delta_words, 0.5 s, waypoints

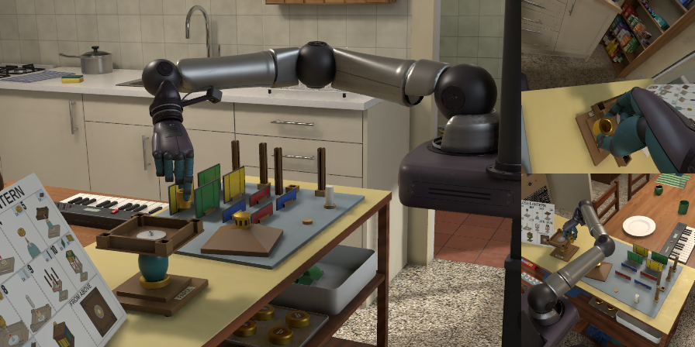R -160 420 1466, 1 100 -1, 25 -1 -97, 15, tips 15 26 124, 15 68 125, 6 45 62, -10 42 56, -22 41 51. Base. Camera 1460, -1 26 97, 100 3 0

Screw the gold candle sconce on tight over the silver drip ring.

R left 56 down 6 near 87 ccw 7 close 15t501512497i502488497m500500500r500500501l500500500 B500500500
